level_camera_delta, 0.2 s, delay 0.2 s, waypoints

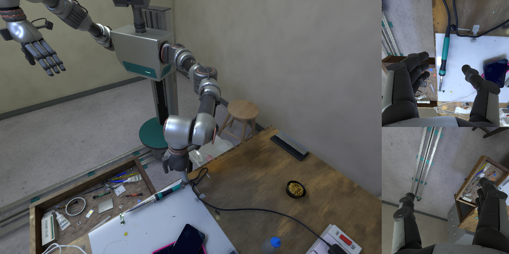R -548 281 623, 0 100 0, 89 0 -46, 126, tips 0 -75 145, 23 74 147, 0 74 147, -23 74 147. L -46 574 336, -6 100 -4, 53 0 -85, 68, tips 0 44 145, 23 -41 147, 0 -42 147, -23 -41 147. Base. Camera 1437, 1 69 72, 100 -1 0

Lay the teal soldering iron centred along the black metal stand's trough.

R500500500 L478500490500506499501t500500500i500500500m500499500r500500500 B500500500
